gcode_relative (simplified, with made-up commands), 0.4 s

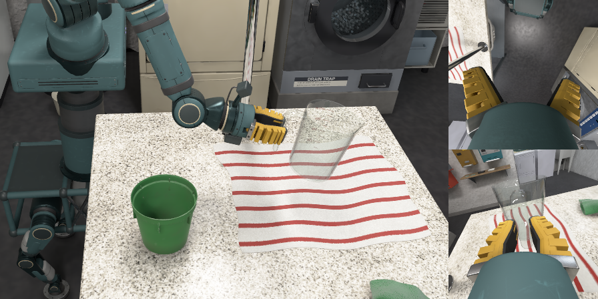R 513 -590 181, 97 -12 -22, -12 -99 -1, 18. L 393 -18 460, 0 0 -100, 0 100 0, 87. Camera 239 -1486 848, 14 77 -62, 99 -13 6

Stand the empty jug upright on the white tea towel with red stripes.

T1 G91 G1 X16.1 Y7.6 Z-61.3 A-0.8 B-5.5 C-3.6 S7.3
T2 G91 G1 X0.0 Y-0.1 Z0.0 A0.0 B0.0 C0.0 S87.0
